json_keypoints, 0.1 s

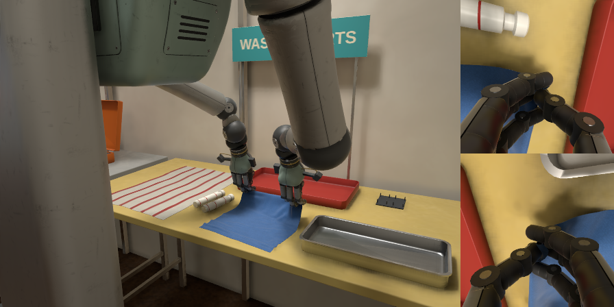R 633 -41 875, 38 -1 -93, -93 -1 -38, 0, tips 0 -4 144, 23 -2 144, 0 13 148, -23 -2 144. L 668 166 868, 35 0 -94, 94 1 35, 0, tips 0 5 145, 23 6 143, 0 -11 149, -23 4 143. Base. Camera -307 -439 1281, 80 56 -24, 57 -82 -2
{"right": {"points": [588.0, -40.4, 985.7, 642.3, -41.0, 878.3, 623.8, -41.1, 870.7], "thumb": [0.0, -3.6, 143.9], "index": [23.0, -2.3, 143.7], "middle": [0.0, 13.1, 147.9], "ring": [-23.0, -1.9, 143.7]}, "left": {"points": [626.2, 166.1, 980.7, 677.1, 166.2, 871.5, 658.3, 166.1, 864.6], "thumb": [0.0, 5.4, 145.3], "index": [23.0, 6.4, 143.3], "middle": [0.0, -10.7, 148.5], "ring": [-23.0, 3.9, 143.4]}, "base": [0.0, 0.0, 0.000]}

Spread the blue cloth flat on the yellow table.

{"right": {"points": [588.2, -40.6, 986.0, 642.6, -41.1, 878.6, 624.0, -41.2, 871.1], "thumb": [0.0, 7.1, 138.2], "index": [23.0, -2.6, 143.5], "middle": [0.0, 1.8, 144.1], "ring": [-23.0, -2.2, 143.5]}, "left": {"points": [625.8, 166.4, 980.5, 677.1, 166.6, 871.5, 657.8, 166.5, 864.4], "thumb": [0.0, -8.1, 138.3], "index": [23.0, 7.1, 143.5], "middle": [0.0, 2.8, 143.0], "ring": [-23.0, 4.2, 143.3]}, "base": [-0.1, 0.0, 0.000]}
